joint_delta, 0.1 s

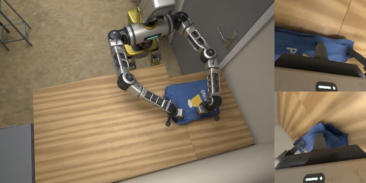R joints 94 10 -118 62 -64 35 74, 601 23 60, 30 46 -84, -45 -71 -55, 0. L joints 87 15 -99 38 -76 73 14, 628 152 62, 8 -18 -98, -14 -98 16, 0. Torso joints 375. Base. Camera 748 -375 1223, -34 16 -93, 36 93 3

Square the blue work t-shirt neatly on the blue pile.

R489494498486501507494501 L496499499480498503481500 B500500500
